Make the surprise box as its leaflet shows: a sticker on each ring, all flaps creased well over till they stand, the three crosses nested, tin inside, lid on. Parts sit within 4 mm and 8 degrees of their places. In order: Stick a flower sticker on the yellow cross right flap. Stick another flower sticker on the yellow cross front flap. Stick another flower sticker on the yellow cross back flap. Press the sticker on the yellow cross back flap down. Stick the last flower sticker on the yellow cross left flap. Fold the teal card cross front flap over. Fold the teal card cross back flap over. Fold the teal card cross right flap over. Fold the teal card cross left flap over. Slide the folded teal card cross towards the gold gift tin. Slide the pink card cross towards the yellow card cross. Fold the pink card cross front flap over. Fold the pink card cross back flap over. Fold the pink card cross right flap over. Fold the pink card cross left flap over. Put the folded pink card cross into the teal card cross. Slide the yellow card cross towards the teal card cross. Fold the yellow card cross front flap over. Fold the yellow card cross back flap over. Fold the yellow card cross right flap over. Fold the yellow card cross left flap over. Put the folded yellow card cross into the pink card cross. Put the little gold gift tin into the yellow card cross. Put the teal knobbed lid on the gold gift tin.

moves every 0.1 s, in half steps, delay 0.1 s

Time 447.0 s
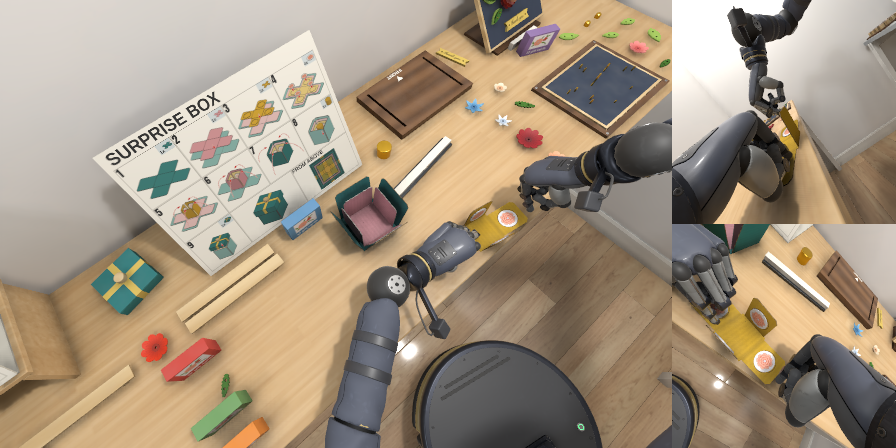C566 R594653325517597481433526569000t521544580i517551625m506544574r490540566l478538560e681587328 L562662306552578534434562457000t521456581i517450625m506457575r490460566l477461560e499635207

R515536511i500500501
R502530504i500499500
R498518502i501496499 Li499496501
hold
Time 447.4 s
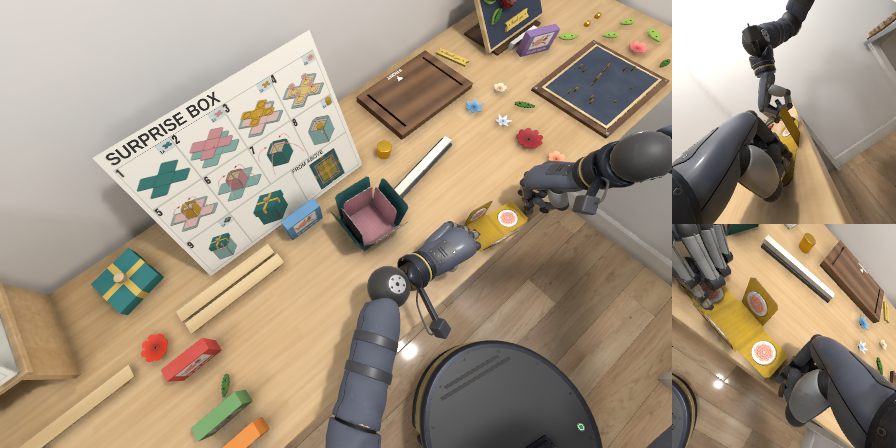C566 R596660327517597480433526569000t521544580i517550625m506544574r490540566l478538560e684590327 L562662306552578534434562457000t521456581i517450625m506457575r490460566l477461560e499635207

R500502502i500499500
Li499496501
R498502502
R490504501 Li499497500
R484504499e480498505
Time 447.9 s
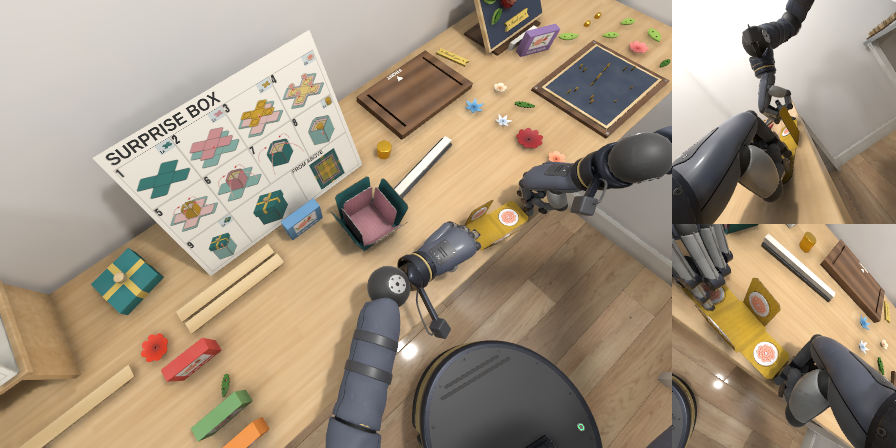C566 R596660327517597480433526569000t521544580i517548624m506544574r490540566l478538560e684590327 L562663307552578534434562457000t521456581i516447626m506457575r490460566l477461560e499635207

R486498497500498500500e484492505
R488488497 Li500500499
R485478493498500504500
R483472489499500508500
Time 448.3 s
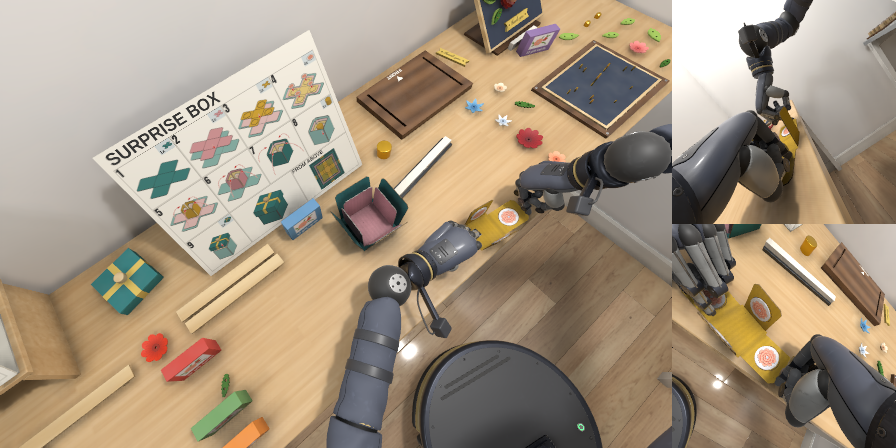C566 R594659327517597481432526569000t521544580i518546624m506544574r490540566l478538560e682589328 L562662307552578534434562457000t521456581i517449625m506457575r490460566l477461560e499635207

R477470486501500516500
R471474482506500522500
R466480476510500523500i499505502 L500514500
R466486474510502523500i499505502 L502514500
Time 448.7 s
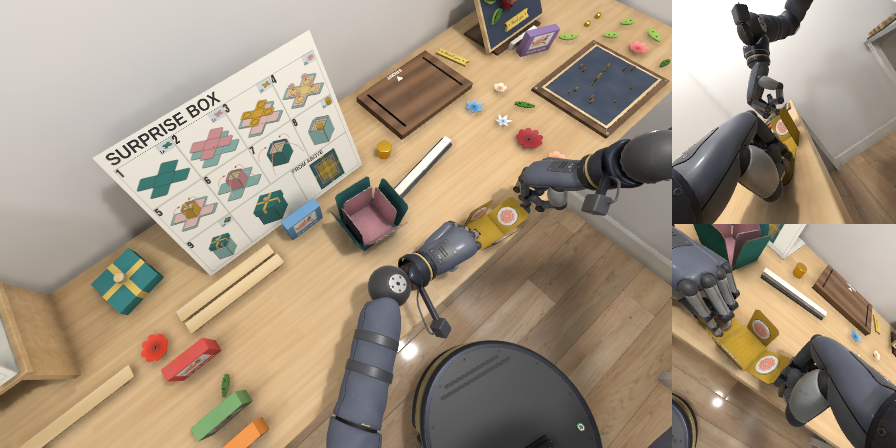C566 R589652324504599484430514570000t521544580i518544623m506544574r490540566l478538560e684588327 L562662307552578534434562457000t521456581i517449625m506457575r490460566l477461560e499635207

R464494473506504528500i499506502
R460496475502504534500
R466500478499504536500
R473508482497506536500i500499500
